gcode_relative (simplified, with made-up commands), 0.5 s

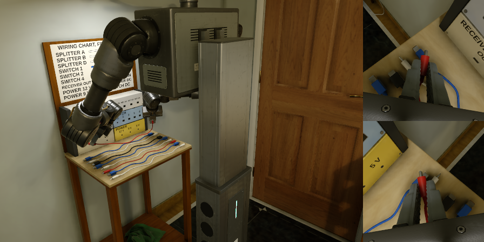R 540 -197 104, 47 -34 -81, -60 -80 0, 11. L 543 186 103, 45 36 -82, 63 -78 1, 11. Base. Camera -638 748 656, 66 -67 -35, -72 -70 -3

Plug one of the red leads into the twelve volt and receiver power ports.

T1 G91 G1 X-6.5 Y23.8 Z10.4 A0.0 B0.2 C20.2 S0.1
T2 G91 G1 X1.7 Y-66.2 Z12.4 A0.4 B0.3 C-19.1 S0.0
